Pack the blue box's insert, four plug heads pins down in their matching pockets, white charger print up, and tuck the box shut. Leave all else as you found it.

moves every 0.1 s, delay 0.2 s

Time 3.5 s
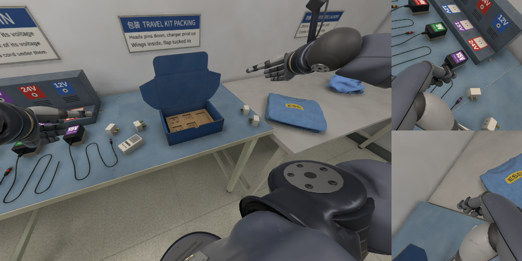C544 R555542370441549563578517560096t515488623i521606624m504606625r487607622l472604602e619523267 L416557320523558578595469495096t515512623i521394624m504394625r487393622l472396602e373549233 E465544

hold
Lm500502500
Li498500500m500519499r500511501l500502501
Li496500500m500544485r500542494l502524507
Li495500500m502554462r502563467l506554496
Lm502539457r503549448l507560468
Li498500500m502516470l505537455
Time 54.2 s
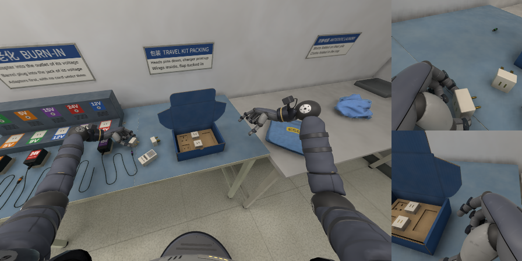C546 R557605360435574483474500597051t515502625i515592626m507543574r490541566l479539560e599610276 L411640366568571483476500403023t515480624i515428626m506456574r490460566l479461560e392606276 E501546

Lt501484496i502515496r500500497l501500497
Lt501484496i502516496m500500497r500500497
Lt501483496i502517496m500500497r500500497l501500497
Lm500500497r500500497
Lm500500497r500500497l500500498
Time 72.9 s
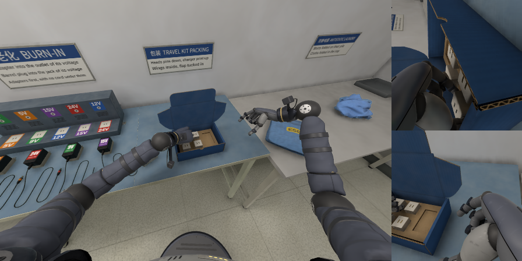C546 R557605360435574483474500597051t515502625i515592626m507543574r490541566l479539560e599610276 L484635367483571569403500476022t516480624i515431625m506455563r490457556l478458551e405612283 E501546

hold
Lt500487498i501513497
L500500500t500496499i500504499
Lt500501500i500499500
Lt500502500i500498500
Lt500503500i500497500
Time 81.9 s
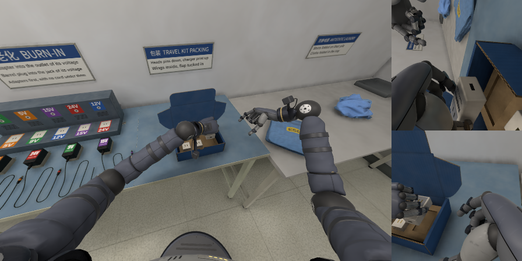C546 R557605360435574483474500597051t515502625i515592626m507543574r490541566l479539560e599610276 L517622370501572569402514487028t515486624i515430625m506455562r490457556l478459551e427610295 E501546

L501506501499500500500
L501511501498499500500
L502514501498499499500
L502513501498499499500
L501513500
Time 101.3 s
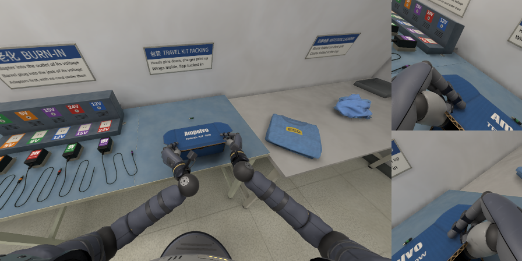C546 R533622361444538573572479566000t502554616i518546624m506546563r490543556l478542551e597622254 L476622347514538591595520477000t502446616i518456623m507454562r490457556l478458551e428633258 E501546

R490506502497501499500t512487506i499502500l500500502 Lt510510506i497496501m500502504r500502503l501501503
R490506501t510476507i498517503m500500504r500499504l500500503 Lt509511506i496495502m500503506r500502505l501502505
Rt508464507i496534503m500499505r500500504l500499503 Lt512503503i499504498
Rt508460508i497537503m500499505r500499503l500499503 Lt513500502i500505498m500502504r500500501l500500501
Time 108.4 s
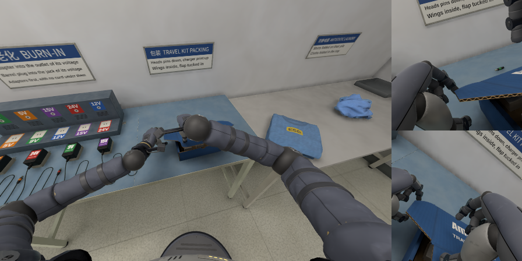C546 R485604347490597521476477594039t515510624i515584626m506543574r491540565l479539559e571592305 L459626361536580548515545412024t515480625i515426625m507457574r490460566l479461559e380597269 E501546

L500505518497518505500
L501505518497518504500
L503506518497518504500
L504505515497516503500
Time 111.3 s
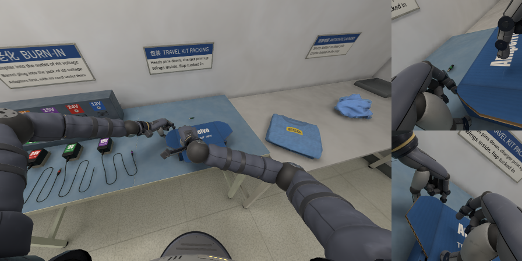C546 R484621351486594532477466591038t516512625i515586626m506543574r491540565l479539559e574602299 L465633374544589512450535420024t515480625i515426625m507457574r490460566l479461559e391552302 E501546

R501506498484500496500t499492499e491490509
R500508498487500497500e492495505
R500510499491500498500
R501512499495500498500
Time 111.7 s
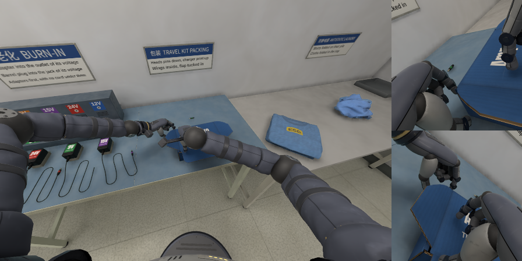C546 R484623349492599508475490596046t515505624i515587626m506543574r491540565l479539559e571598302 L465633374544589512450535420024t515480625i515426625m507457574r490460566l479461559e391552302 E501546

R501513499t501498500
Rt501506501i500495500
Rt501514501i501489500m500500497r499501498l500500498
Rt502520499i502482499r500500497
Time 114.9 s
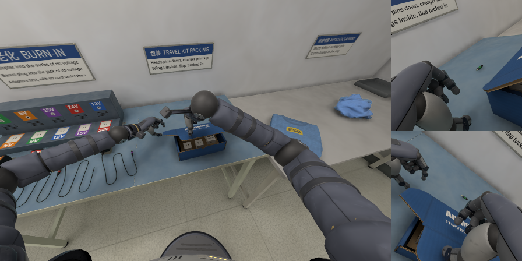C546 R493597349494600502475496597024t515520624i515574625m506544574r490540566l478539560e573585308 L453627375547583529476544413023t515480625i515427625m507457574r490460566l479461559e376579279 E501546

R530463501505502507500 L489486489504488495500
R534467503506503509500 L490485489504488494500
R539476507507504512500 L491485488504488493500
R543484509507505514500 L493485487504488492500
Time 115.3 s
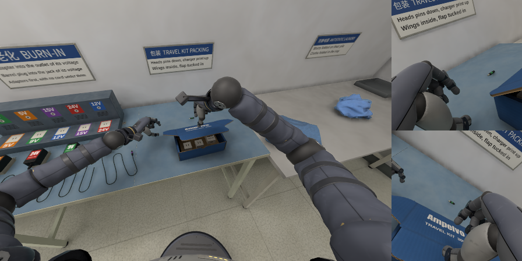C546 R505582350483598511479486597024t515520624i515574625m506544574r490540566l478539560e584583306 L448621371547578541494549413023t515480625i515427625m507457574r490460566l479461559e375590267 E501546

R545489510508505515500 L494484486504488492500
R545492511508505516500 L496484485503488492500
R545496513508504516500e540514459 L497485485503488491500
R545501515508504516500 L498485485504488491500
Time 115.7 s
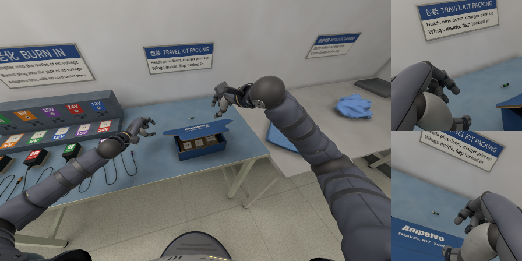C546 R523576355463590523491472595024t515520624i515574625m506544574r490540566l478539560e602589293 L445614365547570553515553417023t515480625i515427625m507457574r490460566l479461559e377600256 E501546

R545505516507505516500 L499485484504488491500
R543509516507504516500 L502486484504489490500
R541514518507504516500 L503487484504489490500e522525482
R537521519507504517500 L504487484504489489500
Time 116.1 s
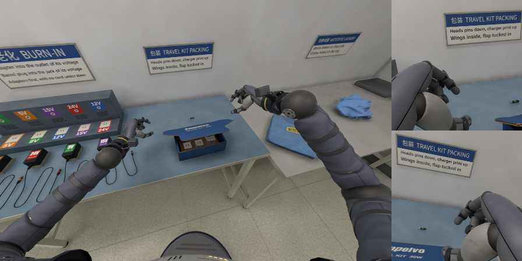C546 R541577362445576535505461592024t515520624i515574625m506544574r490540566l478539560e615594274 L445607359547560565537554424023t515480625i515427625m507457574r490460566l479461559e384611246 E501546

R532528520507504517500 L506487483504490489500
R522533520507503516500 L508489484503491490500
R510536518506503516500 L510491486503492490500
R500535514505503514500 L510495490503493491500
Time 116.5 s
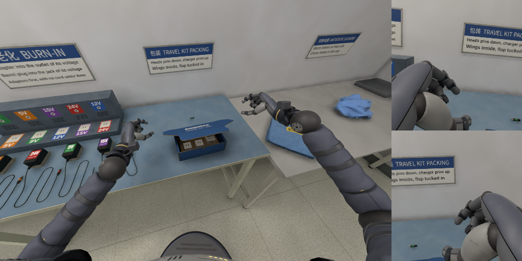C546 R554588370431557545519455587024t515520624i515574625m506544574r490540566l478539560e617602261 L447601352544549575556550434023t515480625i515427625m507457574r490460566l479461559e395622239 E501546

R494529509504502511500 L510499494503494493500
R493518505503501508500 L508500497502496496500
R496508502
hold
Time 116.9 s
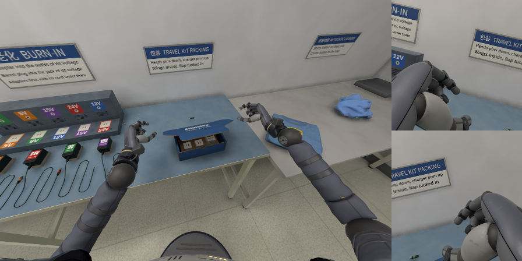C546 R553599375424542550530454584024t515520624i515574625m506544574r490540566l478539560e611609258 L451599349542542581567546441023t515480625i515427625m507457574r490460566l479461559e409629235 E501546

L500500500
hold
hold
hold
R498499498
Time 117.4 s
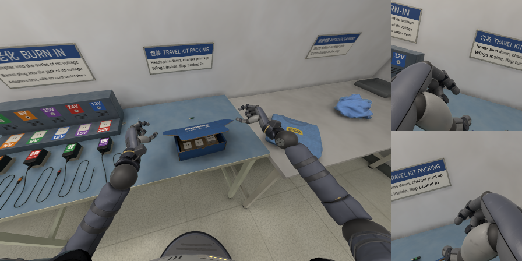C546 R553600375424541550530454584024t515520624i515574625m506544574r490540566l478539560e611610258 L451599349542541581567546441023t515480625i515427625m507457574r490460566l479461559e409629235 E501546

L500500500
R498499499
hold
hold
hold
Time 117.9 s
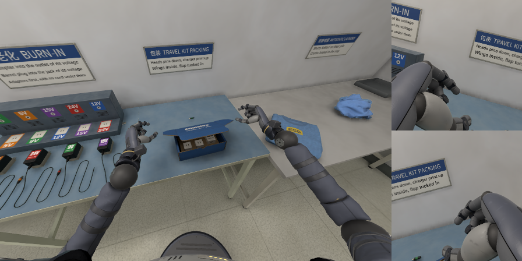C546 R552599374424541550530454584024t515520624i515574625m506544574r490540566l478539560e610611258 L451599349542541581567546441023t515480625i515427625m507457574r490460566l479461559e409629235 E501546

R501502497501500497500 L503503497502502501500
R501505494503500494500 L506506493504504502500
R500508492504499492500 L510510491505505503500
R497510492504498490500 L513512492506506504500
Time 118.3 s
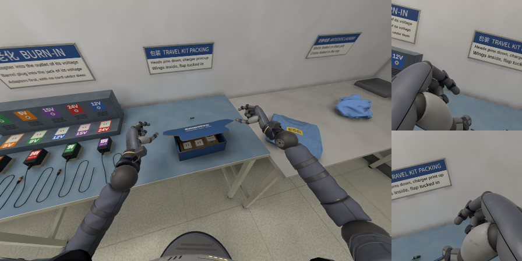C546 R552600373426543551528451583024t515520624i515574625m506544574r490540566l478539560e611611257 L453601348544540581564549441023t515480625i515427625m507457574r490460566l479461559e409629232 E501546

R493512495504498489500 L516516498507506504500e511503486
R488513498504499489500 L518517504506505503500
R483513502503499493500 L517516510503503502500
R481513505 L514512513
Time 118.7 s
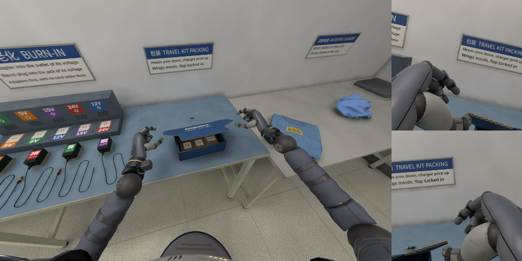C546 R550605371432551552518443580024t515520624i515574625m506544574r490540566l478539560e611611256 L459606347548535580557558441023t515480625i515427625m507457574r490460566l479461559e414630227 E501546

R483511506 L511509512
R487508504 L508507510
R493504502 L504504505
hold
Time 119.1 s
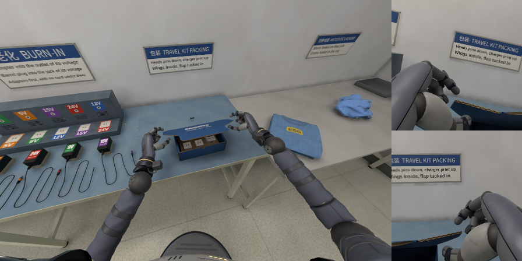C546 R543610373433552552516442579024t515520624i515574625m506544574r490540566l478539560e604616258 L464611351549535580556558441023t515480625i515427625m507457574r490460566l479461559e421633230 E501546

hold
hold
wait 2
R500495505497501500500t500509500i500493501 L498495505498499498500t500491500i500508500
R499491510494502499500t500512500i500489501 L497489509495498496500t500487500i500512500
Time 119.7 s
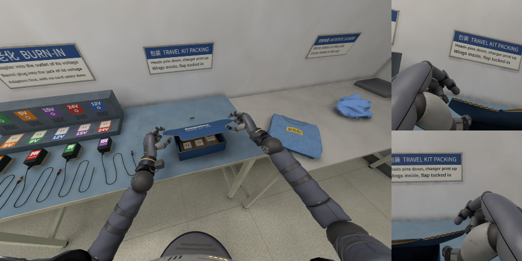C546 R542611373433552552516442579024t515520624i515574625m506544574r490540566l478539560e604616258 L465611352549535580556558441023t515480625i515427625m507457574r490460566l479461559e421633230 E501546

R497488514492504500500t500512500i501488500 L496487512493497495500t500488500i500512500
R496487514490506501500t500504499i500495499r500500499 L496488513492495494500t500494498i500506498
R496487513490508502500t501511497i502488496m500500498r500500498l501501498 L496488513492492493500t501487495i502512495m500500497r500500498l500499498e509502525
R496489513490510503500t500501499i500497499m499500500r499500500l501500500 L498489512493490492500t502480492i503518492r500500497l501500497e520504522
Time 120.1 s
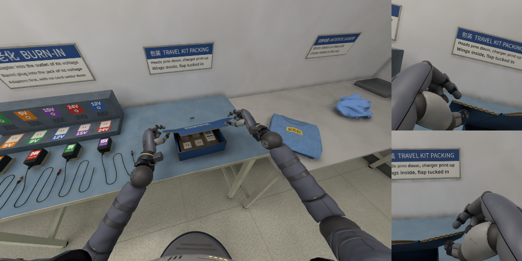C546 R542607378435557550520449584006t515532625i516562626m506544574r490540566l478539560e598618264 L463607356548538579561550439005t515468625i515439625m507457574r490460566l479461559e419633239 E501546

R496492512490512504500t500509497i501490497m500500499r500500499l500500499 L499491511494488492500t502480492i503517493m500500497l501500497e528505520
R497493511490512504500t502515494i503485494m500500497r500500497l500500497 L498493510494487492500t503490497i502508497m500500497r500500497l501500498e526503520
R497494508490513503500t503520492i504481492l501500497 L498495508493487492500t505489496i502510496m500500497r500500497l500500498e520500522
R498495506491513503500m500500497r500500497l501501497 L499496506493487492500t504492497i501508497m500500497l500500498e516498523
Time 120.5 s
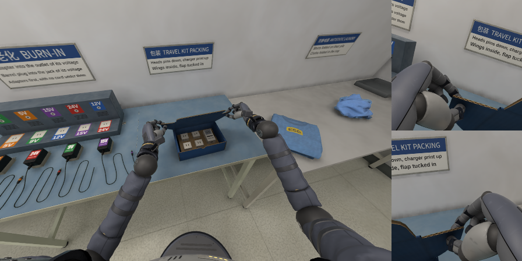C546 R540603383439561551535464586000t515538622i516555623m506544573r490540565l479539559e585621272 L462603361540541582575536445000t513460621i517446622m507457571r491460563l479461556e428634248 E501546

R498496504491513502500m500500497r500500497l501501498 L500497504494487493500t504489496i501511496m500500497r500500497l500500498e515498522
R499497502491513502500m500500497l500500498 L500497503494487494500t505487495i502514494m500500497l500499498e514497522
R499498501492514502500t506514495i502486494m500500497r500500497l500500498e485496513 L501497502494486494500t506484494i503516493m500500497r499499497l500499498e514495523
R498498501492514502500t506511497i501489496m500500497l500500498e493493514 L502497502494486494500i503515493m500500497e515494524
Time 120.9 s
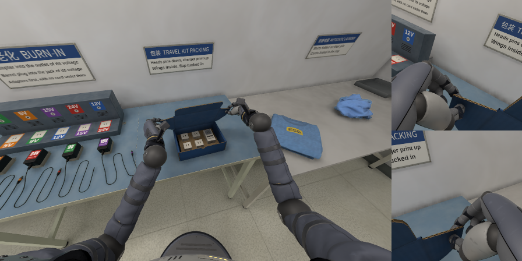C546 R539602386446566552552477582000t512540621i517553623m506544569r490540561l479540555e574621277 L462602363529545584588522457000t513461622i517445623m507456567r491460559l479461554e435633258 E501546

R497498501492514501500t506509498i501491497m500500497r500501498l500501498e496490516 L502497502494486494500t506482493i502517492m500499498l500499499e514493525
R496498500493514501500t507506499i501494498m500500497r500501498l500501498e497489516 L502497501495486495500t506483494r500499499l500499499e514491526
R496498500494515502500t507503500i501496499m500501498e496488516 L503497501495485496500e514490525
R496498500494515502500t507501500i500499499r499501499l500501499e496488516 L503498501495485496500t508489496i493511494m500499499r500498499l500499499
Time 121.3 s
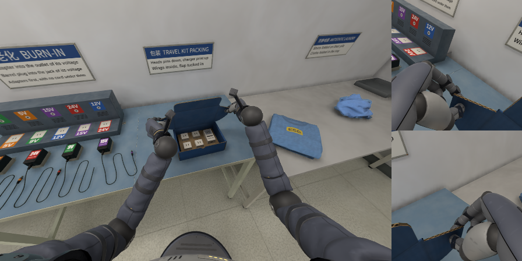C546 R539601386455571554568488572000t512540622i516554624m506544565r490540558l479540552e572618283 L462601364517551584596511474000t513458621i525449622m507456563r490459557l478459552e440630268 E501546

R496497499495514502500t506499501i499500500r499502500l500501500e496487516 L504497501495486496500t509493498i492509496
R496498499496513501500t505498501i499501500m500500502r500501501l500500501e496488514 L505498501495487497500t504497500i491502500e518489519
R498498499498509501500t505498501m500499504r500500503l501499503e497492509 L504498501497492499500t506500501i495501500e508491514
R498499499t504500501i500499500m500499504r500499503 Lt508501501i498500500e502497506
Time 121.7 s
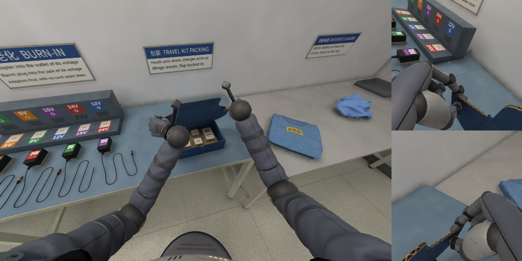C546 R538601386465574557582496556000t512538623i516557625m506545563r490542557l478542552e571613290 L463601365502557582600504495000t509456621i520448623m507455562r490457556l478458551e449626277 E501546

Ri500499500m500499504r500499503l501499503 Lt508502501i499499500m500501501r500500501l501501501
Rt504500500m500500503r500500503l500499503 Lt507503501i499499500m500501503r500501502l501501502
Rm500500503r500500503 Lt506503501i499499500m500501504r500501503l501501503
Lt505502501m500501504r500501503l500501503
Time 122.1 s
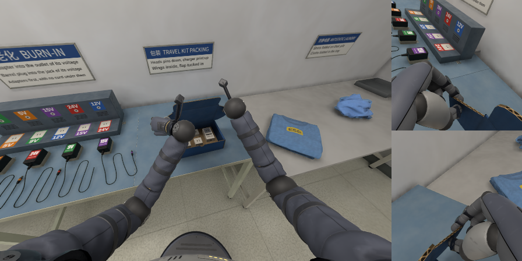C546 R537600386468575558585497552001t511536624i516560626m506543569r490541561l479540555e570612291 L463600365499558581600504499000t509460622i517444624m507455563r490457557l478459551e449625278 E501546

Rm500500502l500500501 Lt504500501m500501504r500501503l500501503
R500500499501500500500t504505499i501494498r500500501 L500501499t503495499i501506498
R500502497504500502500t504513497i502486496m500500499r500500499l501500500 L501502499t504487496i503514495m499500501l501500500
R500503495506500504500t506521492i504478491m500500497r500500497l501500498 L501503499500501500500t505479491i504522490m500499498r500499498l500499498
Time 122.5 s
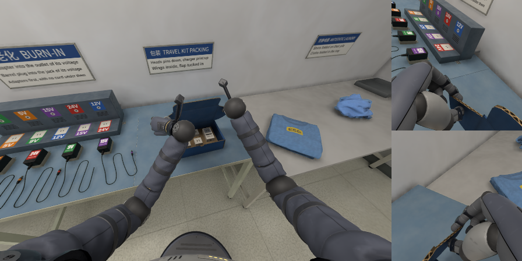C546 R537600386467575558585497552002t512535624i516559626m506544571r490541563l478540557e570612290 L463600365499558581600504499000t510463623i516442625m507457568r490459561l478460555e449625278 E501546

R500503494508500505500t506524490i504476489 L502504499499502500500t507479491m500500497
R500503494508501505500t508521491i504481491m500500497r500500497l500500498 L502504499499503500500m500500497r500499497l500499498
R500503494507501504500t509519493i503486493m500500497r500500497l500501498 L503503499i502515493m500500497r500499497l500499498
R499503495506500503500t510516494i502488494m500500497l500501498 L503502500500502500500l500499498
